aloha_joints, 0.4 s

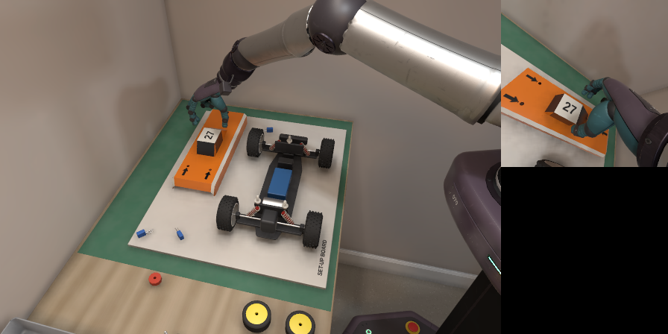R joints 43 80 -26 47 73 39 -74, 555 -528 122, 0 0 -100, 94 -34 0, 70, tips 15 4 124, 24 89 125, 6 89 125, -10 40 66, -21 39 59. Torso joints 855. Base. Camera 497 334 759, -4 -72 -69, -100 8 -2
[0.743, 1.391, -0.457, 0.815, 1.274, 0.679, -1.294, 0.73, 0.015, 0.004, 0.124, 0.024, 0.089, 0.125, 0.006, 0.089, 0.125, -0.010, 0.040, 0.066, -0.021, 0.039, 0.059, 0.855, 0.000, 0.000, 0.000]

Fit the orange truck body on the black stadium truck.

[0.755, 1.489, -0.458, 0.747, 1.325, 0.651, -1.326, 0.73, 0.015, 0.004, 0.124, 0.024, 0.089, 0.125, 0.007, 0.089, 0.125, -0.010, 0.040, 0.066, -0.021, 0.039, 0.060, 0.856, 0.000, 0.000, 0.000]
